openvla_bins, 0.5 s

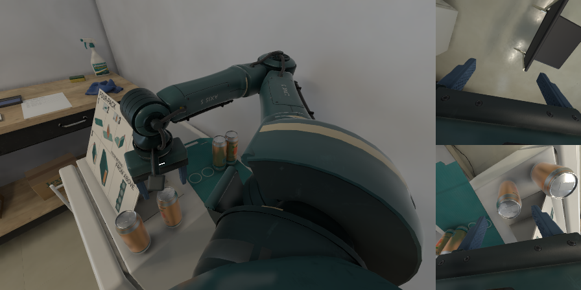R -127 98 429, -6 72 69, -87 30 -39, 80. L -569 417 -194, 0 79 61, -45 55 -70, 110. Base. Head -63 38. Camera 505, 0 -79 -61

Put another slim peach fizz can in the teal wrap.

127 135 134 126 128 127 173 128 128 128 128 128 128 255 128 128 128 128 128
